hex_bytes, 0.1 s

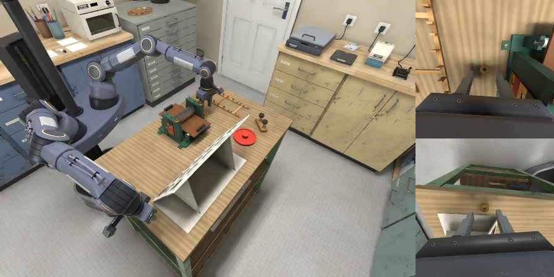R -188 707 279, 10 98 19, -88 0 47, 47. L 15 717 890, -1 100 0, -68 -1 -73, 48. Base. Camera 777, 3 74 67, 100 -4 0

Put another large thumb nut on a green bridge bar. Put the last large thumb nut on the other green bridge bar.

7FB8038138008008009178008008008008008008F5800800800
